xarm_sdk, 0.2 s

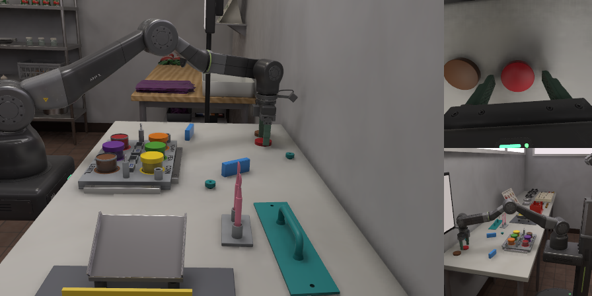R 772 242 882, 0 0 -100, 2 -100 0, 82. Base. Camera 558 -971 1268, 6 94 -33, 100 -5 4
arm.set_servo_cartesian([771.8, 241.6, 882.3, 179.8, 0.0, 0.9])
arm.set_gripper_position(633)
base.move(0.0, 0.0, 0.0)

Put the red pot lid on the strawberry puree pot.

arm.set_servo_cartesian([771.8, 241.6, 873.6, 179.8, 0.0, 0.8])
base.move(0.0, 0.1, 0.0)
